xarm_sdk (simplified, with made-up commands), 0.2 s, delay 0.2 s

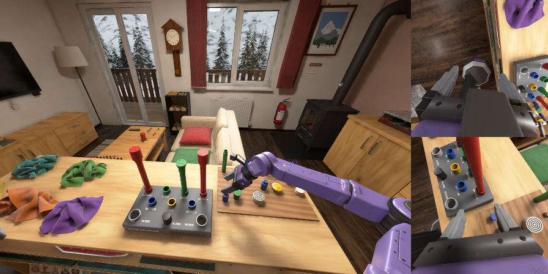R 509 -220 190, 33 53 -78, 85 -53 0, 66. L 381 464 331, 0 0 -100, 72 -69 0, 94. Base. Camera 136 -23 712, 81 -22 -54, -26 -97 0
right.set_servo_cartesian([509.2, -220.4, 190.0, -179.8, -38.5, 58.1])
right.set_gripper_position(593)
left.set_servo_cartesian([380.7, 464.0, 330.6, -179.9, 0.0, 46.4])
left.set_gripper_position(850)
base.move(0.0, 0.0, 0.0)

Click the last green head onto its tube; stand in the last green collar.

right.set_servo_cartesian([537.2, -296.0, 111.7, -180.1, -37.0, 61.5])
left.set_servo_cartesian([380.8, 464.2, 330.5, -179.8, 0.0, 46.4])
